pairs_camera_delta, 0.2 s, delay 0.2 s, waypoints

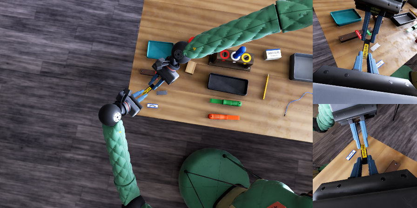R -15 -87 957, -57 58 59, -66 -74 9, 18. L -61 -46 958, 57 -42 70, 67 74 -10, 14. Camera 1804, 1 -13 -99

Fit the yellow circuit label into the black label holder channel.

R: position x=+0 y=-1 z=+0 rotation rx=-0.4 ry=+0.0 rz=+0.6 grip=-18 | L: position x=+0 y=+0 z=+1 rotation rx=+0.1 ry=+0.2 rz=+0.3 grip=+10
